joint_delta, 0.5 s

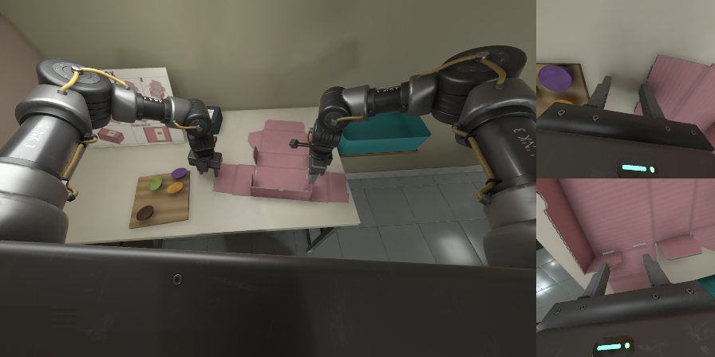R joints 89 16 -117 96 -63 -3 83, 493 -138 79, -1 0 -100, 100 -7 -1, 59. L joints 85 24 -123 89 -63 -8 -26, 511 266 22, 0 15 -99, -4 -99 -15, 49. Torso joints 825. Base. Head 3 60. Camera 115 5 683, 50 2 -87, 5 -100 0

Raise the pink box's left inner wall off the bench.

R491499496498509482500500 L548540540610496470549501 B500500500
